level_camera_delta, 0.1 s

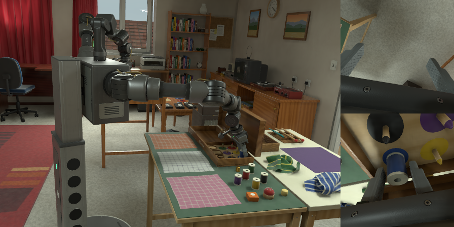R 413 589 1422, 38 92 8, -21 0 98, 43. L -291 325 1962, 0 100 0, -51 0 86, 110. Base. Camera 642, 1 27 96, 100 -5 0

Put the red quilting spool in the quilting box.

R495475499500500500500 L500500500 B500500500
